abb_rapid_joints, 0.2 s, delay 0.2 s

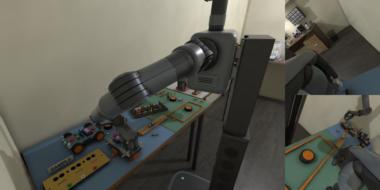R joints -41 54 19 127 93 -79 -80, 267 -369 122, 0 1 -100, 12 99 1, 31, tips 17 14 109, 27 79 110, 6 44 75, -13 40 67. L joints 38 78 -73 94 -87 91 20, 314 355 81, -4 2 -100, 100 -6 -4, 5, tips 16 -36 123, 25 -61 125, 6 -54 122, -13 -40 61. Torso joints 788. Base. Camera -37 802 632, 46 -78 -42, -87 -49 -4
T_ROB_R: MoveAbsJ [-41.2,53.5,19.0,127.1,93.3,-78.7,-80.1], vmax, fine, tool0;
T_ROB_R: g_MoveTo 31.4;
T_ROB_R: Set_thumb [17.1,13.7,109.2];
T_ROB_R: Set_index [26.9,79.1,110.1];
T_ROB_R: Set_middle [5.6,44.0,74.8];
T_ROB_R: Set_ring [-13.1,40.2,66.7];
T_ROB_L: MoveAbsJ [37.6,77.8,-73.3,94.4,-86.8,90.6,19.9], vmax, fine, tool0;
T_ROB_L: g_MoveTo 5.4;
T_ROB_L: Set_thumb [16.1,-35.9,122.7];
T_ROB_L: Set_index [24.8,-61.2,125.4];
T_ROB_L: Set_middle [5.6,-54.5,122.3];
T_ROB_L: Set_ring [-13.2,-40.3,60.6];
Set_torso [788.3];
Set_base [0.0,0.0,0.0];

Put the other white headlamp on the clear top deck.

T_ROB_R: Set_thumb [17.0,13.2,109.2];
T_ROB_R: Set_index [27.0,79.3,110.9];
T_ROB_R: Set_middle [5.6,44.0,74.9];
T_ROB_R: Set_ring [-13.2,40.2,66.7];
T_ROB_L: MoveAbsJ [37.1,78.0,-72.8,93.5,-84.9,90.0,21.6], vmax, fine, tool0;
T_ROB_L: g_MoveTo 0.0;
T_ROB_L: Set_thumb [18.1,-42.9,120.9];
T_ROB_L: Set_index [23.8,-51.3,122.2];
T_ROB_L: Set_middle [5.6,-54.2,122.3];
T_ROB_L: Set_ring [-13.3,-41.3,57.7];
